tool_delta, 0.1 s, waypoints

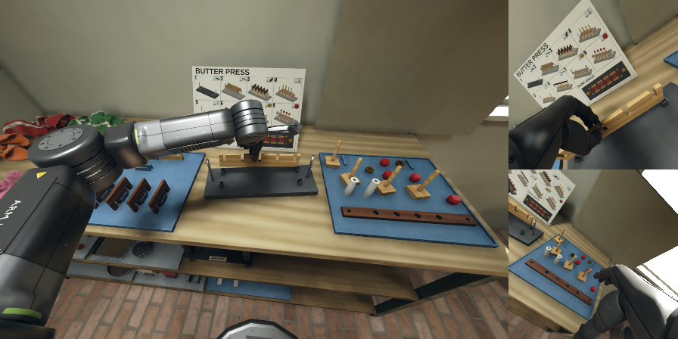R 461 238 171, 0 100 0, 10 0 100, 96, tips 15 -12 123, 21 106 124, 4 106 125, -13 107 122, -28 104 102. L -7 397 445, -3 100 4, 3 4 -100, 3, tips 16 -36 123, 24 -54 126, 7 -55 125, -10 -43 56, -22 -42 51. Base. Head 6 37. Camera 497, -1 72 70, 100 2 0

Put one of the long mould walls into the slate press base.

R500500500500500500500 L500501510500500500497t502488496i498507497m499506497r500500500l500500500 B500500500 E499501
